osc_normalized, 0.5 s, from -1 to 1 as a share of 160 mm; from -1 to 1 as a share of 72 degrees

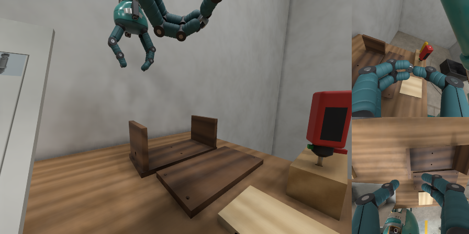R 540 -157 316, -1 -2 -100, -1 -100 2, 44, tips 0 -31 146, 12 30 147, -12 30 147. L 308 -193 323, 0 -89 -45, -96 -13 26, 4, tips 0 12 129, 12 -9 131, -12 -8 131. Base. Camera 174 -52 208, 82 -56 -14, -57 -83 0

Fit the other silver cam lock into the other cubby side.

[-0.033, 0.000, -0.267, 0.004, -0.005, 0.000, 0.30, 0.000, 0.000, 0.000, 0.000, 0.000, 0.000, 0.000, 0.000, 0.000, 0.238, 0.183, -0.015, -0.049, -0.181, -0.086, 1.00, 0.000, 0.000, 0.000, 0.000, 0.000, 0.000, 0.000, 0.000, 0.000, 0.000, 0.000, 0.000]
